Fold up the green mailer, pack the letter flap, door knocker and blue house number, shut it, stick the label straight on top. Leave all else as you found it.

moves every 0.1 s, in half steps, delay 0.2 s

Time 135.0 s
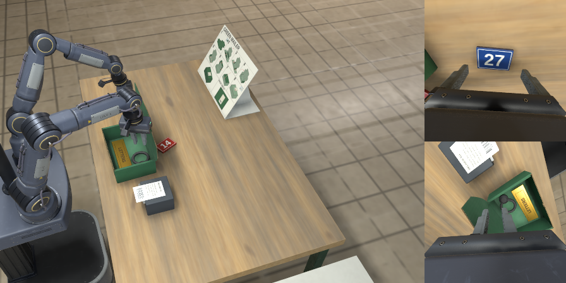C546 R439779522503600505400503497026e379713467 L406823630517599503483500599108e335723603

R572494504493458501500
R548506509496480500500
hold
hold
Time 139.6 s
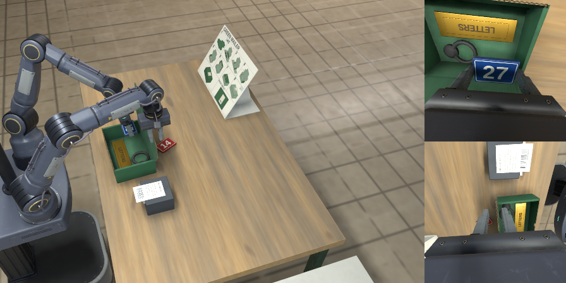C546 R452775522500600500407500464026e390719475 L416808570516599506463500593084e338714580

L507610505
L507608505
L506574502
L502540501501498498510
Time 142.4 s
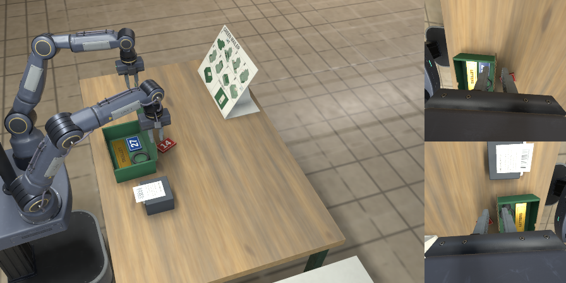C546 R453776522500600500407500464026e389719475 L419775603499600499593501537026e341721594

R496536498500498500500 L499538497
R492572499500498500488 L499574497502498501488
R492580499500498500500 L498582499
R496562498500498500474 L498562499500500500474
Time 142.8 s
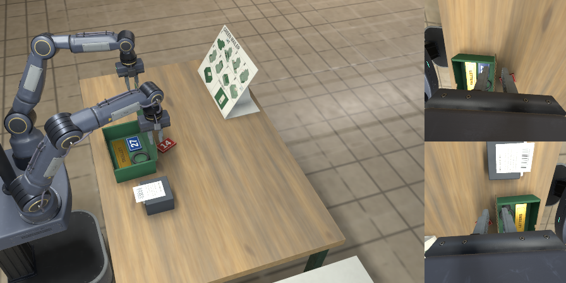C546 R452783522500600500407500463026e390719474 L419783603499600500593501537026e341721595

R498534499 L496534498
R498512499500500500500
hold
R494500498500508500500e495498507 L497498497500492500500
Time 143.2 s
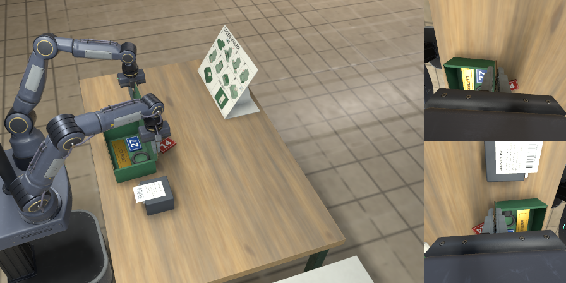C546 R451791522499600500407499462002e391720474 L419792603499600500593501537003e341722596

R478500495500544500500 L483498489500458500500
R461500494500582500500 L469498476501418498500
R448500500500606500500 L464498463501394498500
R444500509500614500500 L467498456500384500500
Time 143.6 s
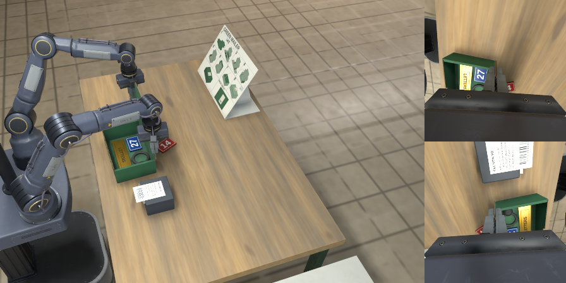C546 R448791521500600500400500491002e387717474 L416791601500600500579500562002e338720594

R448500521499618502500 L478498449500382500500
R450500531500618500500 L486498444500380500500
R454502537503614497500 L494500443500384496500
R456506538509606489500 L495506444502394486500
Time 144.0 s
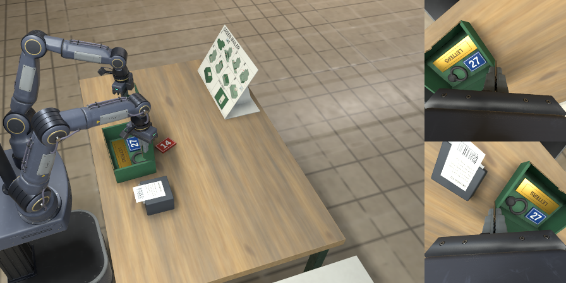C546 R438791524500600500426500567002e379713475 L410792592500600500507500600002e334715588

R455520520519574471500 L482518455508428466500
R454530500523534455500 L467528471516468452500
R457534488522508453500 L462532482518490451500
R469532491517502459500 L472530488517498459500
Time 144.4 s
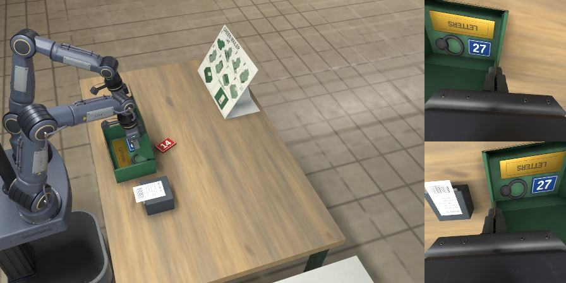C546 R429795528521598508470498595002e368709469 L407795583520598509456501590002e322710584

R477530493514498462500 L479528493516500463500
R478530491512496466500 L478528495516502468500
R480530490509494467500e470494500 L480528496517504470500
R482528490508494471500 L482526497515506474520
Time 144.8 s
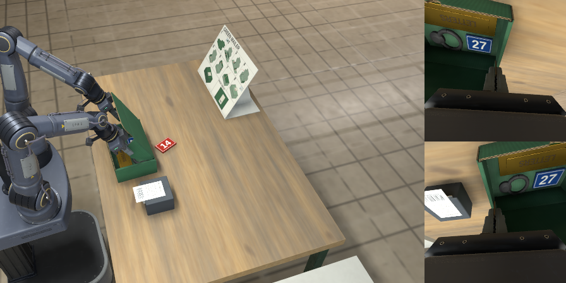C546 R424801526547586519469496595002e360707461 L402802581547586519457503590002e310709583

R485518494504496484500 L487514495508504486500
R491508496500498494500 L493506495504502495500
L499500497
hold
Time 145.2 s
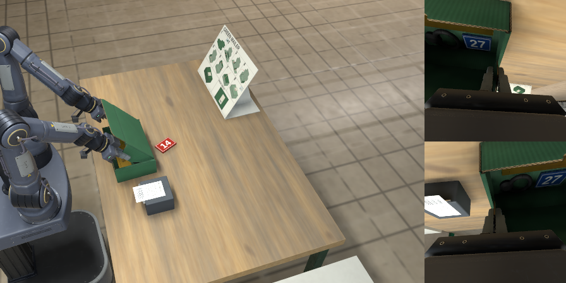C546 R422805525559577524466498594002e355706463 L400805580559577524460502592022e308708582

hold
L492496499
L467484491502502501500
L439470485505506504504
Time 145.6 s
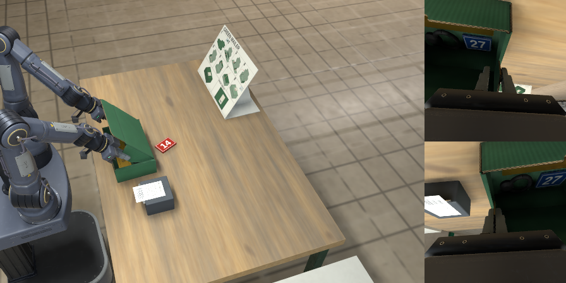C546 R422805525559577523465498594002e355707463 L400805580559577524460502592022e308708583

L427462515506512511500
L432466549501516518500
L451478555477512523500e417532537
L471486542451504523500e458520523
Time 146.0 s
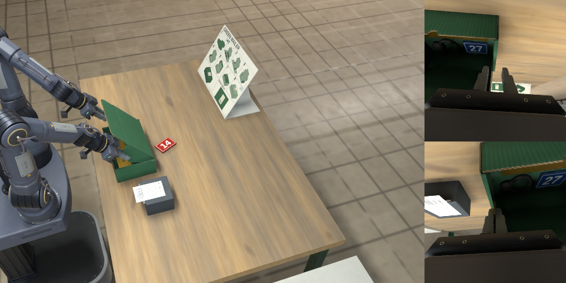C546 R422805525559577524465498594002e355707463 L387799583555581522467497594026e289713590

L488490529437500521500e497504507
L494488526432496521500
L497486516431496521500
L502480512428494522500
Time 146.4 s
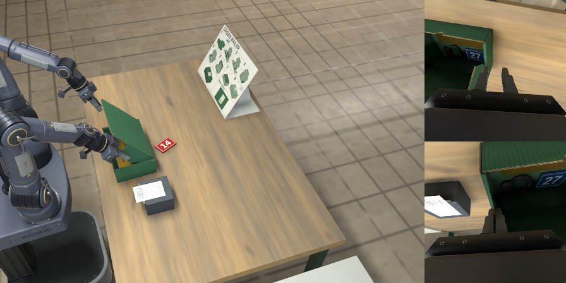C546 R422805525559577523466498594002e355707463 L382797591541590486466529590026e286714592

L506474500429494520500
L512468488427494519500
L511466479424496520500
L512466477422496521500
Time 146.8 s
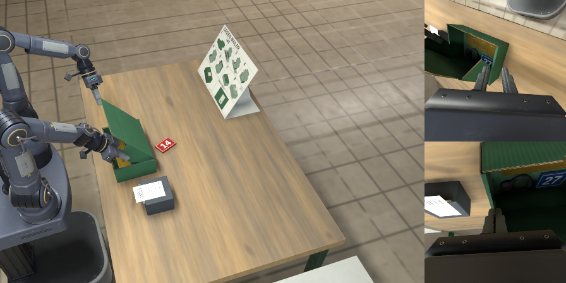C546 R422805525559577523466498594002e355707463 L384792592529578444456563564026e311709583

L511464474421494523500
L510462476423494524500e581540545
L512460477423496524500e550542562
L512460481423496522500e523542575
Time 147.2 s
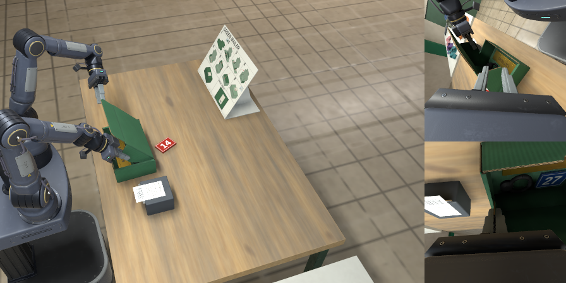C546 R422805525559577523466498594002e355707463 L386784587523541412442579522026e334715588

L514460482425494523500e508542575
L516460478430494523500e501538564
L522470457448498515500e492524544
L531484426473498508500e487510527
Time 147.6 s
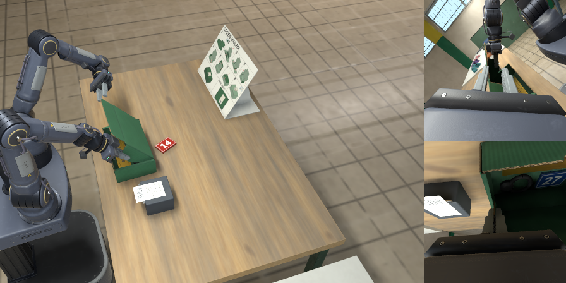C546 R422805525559577523466498594002e355707463 L390777584523495403430569480026e337723602

L526494428e486500512
L512498462e492498503
hold
hold
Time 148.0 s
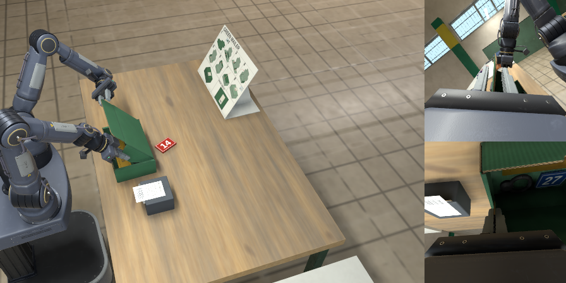C546 R422805525559577523466498594002e355706463 L395774572524484404428563471026e335725606

L498500499500500500474
hold
hold
hold
hold
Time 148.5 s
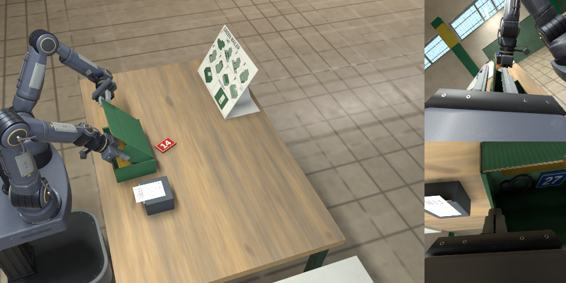C546 R422805525559577523466498594002e355706463 L395775572525484404428563471026e335725606

hold
R500500500499500502520
hold
L496500498500500500500
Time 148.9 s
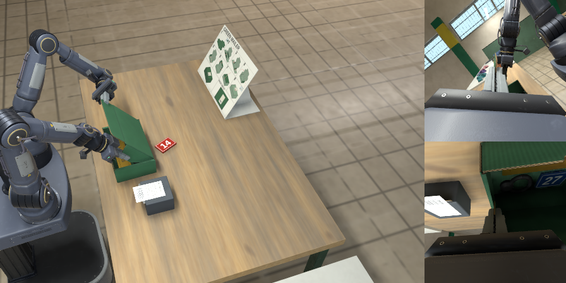C546 R422805525559577523466498594002e355706463 L395775572524484404428563471002e335725606

hold
hold
hold
L498498499
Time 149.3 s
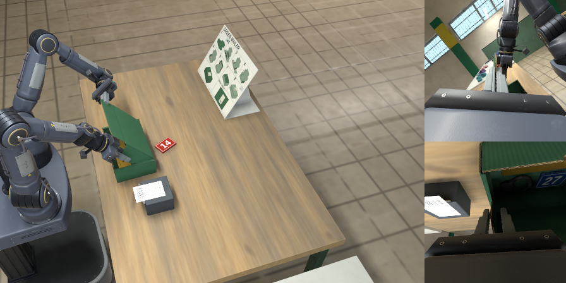C546 R422805525558578523466498594022e355706463 L395775572524484404428563472002e335725606

R480490491500498500500
R451474482498494499500
R422480474493494506500
R404502470490496520478
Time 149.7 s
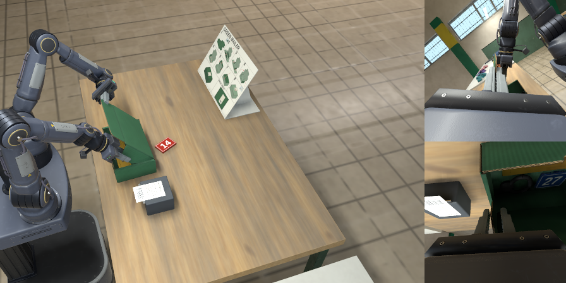C546 R420804524558578523465498594022e355707456 L395775572524484404428563472002e335725606

R400512490488498528500 L491508496509500478500
R409504525488500528500 L480520496522500442500
R422490561487500525500 L474536494534500414500
R433482582490500524500 L474546494538500403500
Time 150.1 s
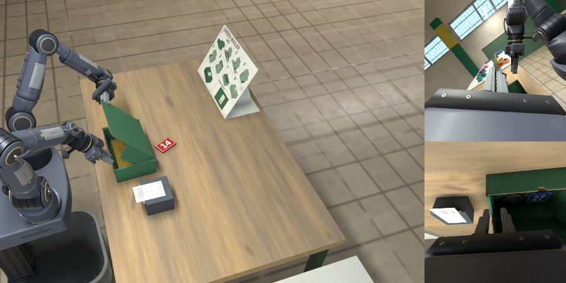C546 R401803521547586520462499593022e355709449 L394776572522486404436572475002e334725607

R437478593492500525500 L476556494542500396500
R439478594492500525500 L483564495543498392500
R466484592492500518500e488498597 L488570497545498389500
R511496583495500511500e497506594 L494572500546498391500
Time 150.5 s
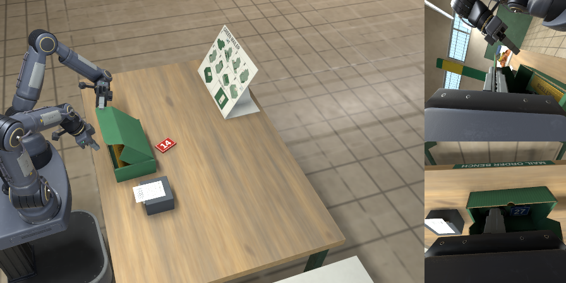C546 R387799538531594513463500593000e352706466 L389786570517500401498600499002e333726609

R536504565500500506500 L497558501535498417500
R535504541 L499530502518498458510
R521502517
hold
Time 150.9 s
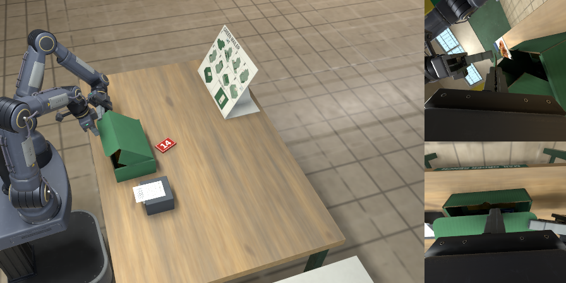C546 R389799553524597509463500593000e353707482 L387798570521513403558578523002e331727611

hold
R501500498500500500500
L492498518
L479498550500500500540e495502507
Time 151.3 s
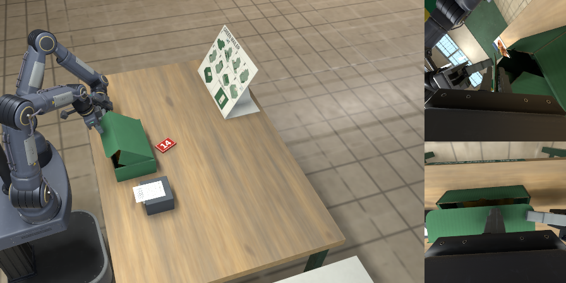C546 R390799555524597510463500593000e353707482 L387798570522513403560576524012e331727611

L499504565504500500540
L541516558510500498540
R503502499 L575524549514498497540
L585524546515498495530
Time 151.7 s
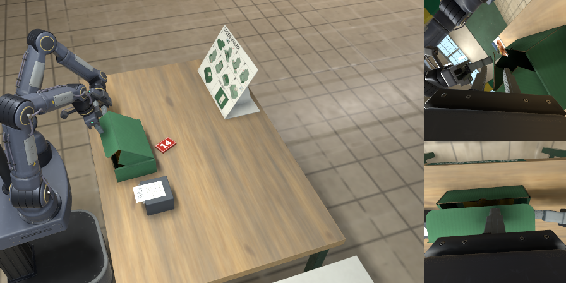C546 R390799555524597510463500593000e353707483 L387799580522515404560576526048e333730613

L588524548515498495500
L585524546515496495500
L583522535515496495500
L579520523514498497500
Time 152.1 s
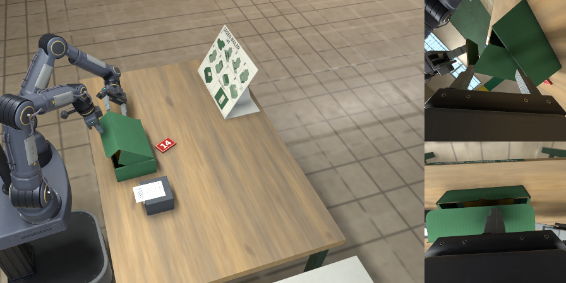C546 R390799555523597510463500593000e353707483 L404804591523524406562571534085e342738616

L565514486510498498500
L548506442e530498476
L540500410
L536500404
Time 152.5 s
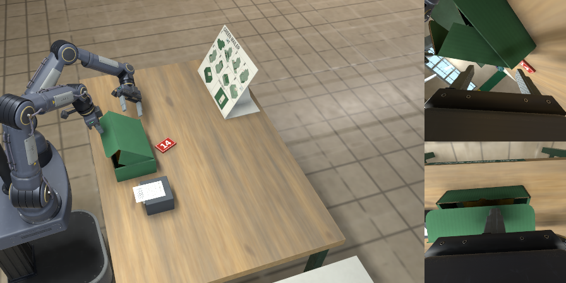C546 R390799555523597510463500593000e353707483 L419808592525531408563567540085e350742615

R503506499 L522504427
R506514500 L501508461
R512524503 L492508488
R519528506 L494506500
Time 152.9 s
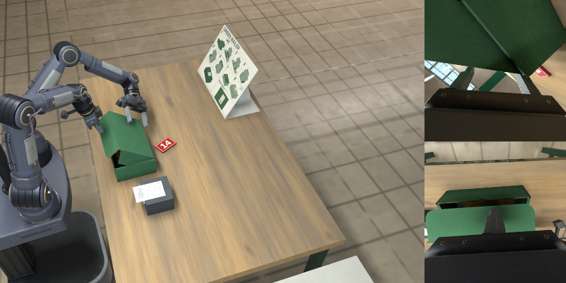C546 R390799555524597510463500593000e353707484 L425809576525532409563567540085e353740610

R521528507 L494508498
R519524506 L494508498
R512524503 L494512498
R505524498 L494520498
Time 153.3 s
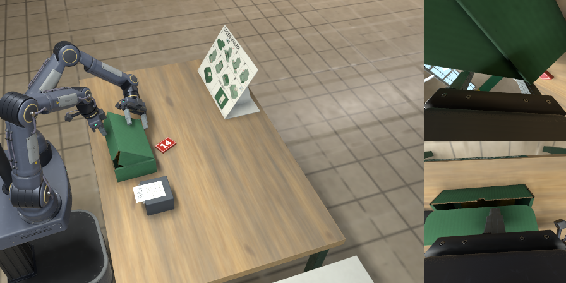C546 R394805556523597510463500593000e355709488 L425810576526531409563566541085e353740610

R498524495 L494522498
R495524496 L494522498
R495518496 L494522498
R493508495 L494522498
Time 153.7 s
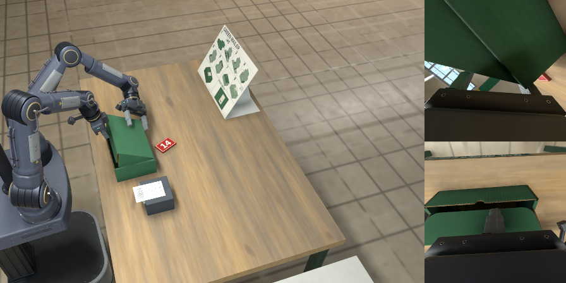C546 R394810556523597510463500593000e355709491 L425813576526531409563566541085e354742611

R484490491 L494526498
R469468485 L494528498
R469466485 L494532498
L494532498
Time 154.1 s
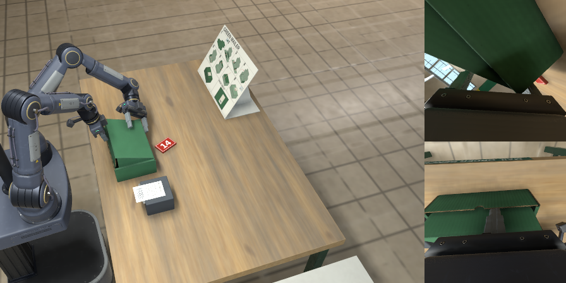C546 R392810555524597510463500593000e354708488 L425816576526530408563566540086e355744612

R497496497 L494532498
L494526498503502503515
L498504499
L502478501
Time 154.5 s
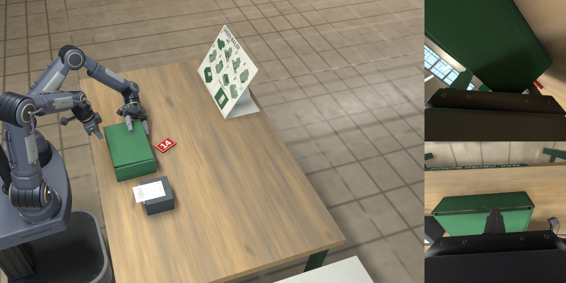C546 R389807554524597510463500593000e353708486 L425821575527531409563566540085e357747613

L504468502
L502478501
L500494500500500500500
hold
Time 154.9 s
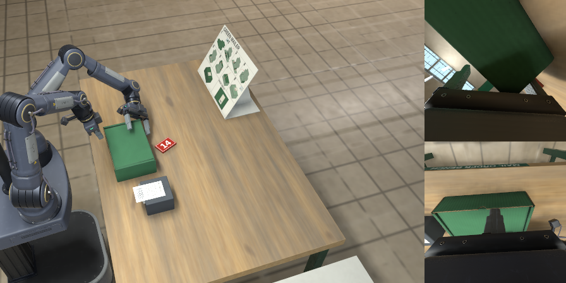C546 R389806554524597510463500593000e353708486 L425817576526532409562567541100e356745612

hold
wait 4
R500500496
hold
hold
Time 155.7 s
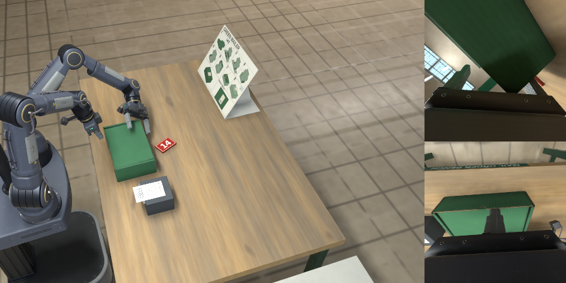C546 R389807554524597510463500593000e353708486 L425817576526532409562567541100e356745612

L499498497
R498498499500500500518
R523502512516512498500 L495474517e493488495
R563506531542530494500 L490436550502498501460
R602506536560544493500 L478428562511492509460
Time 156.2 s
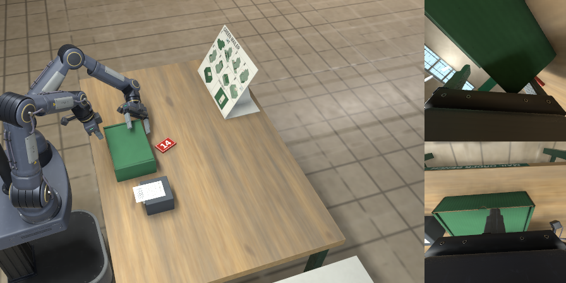C546 R390807555525596513465496594000e353708485 L425816577525531409562567540100e355744612

R621498531566548489500 L462448549526480522460
R630490511559546484500 L448474526536470533500
R635482494551544478500 L440484518543466538500
R638482482548542479500 L436488519546464541460
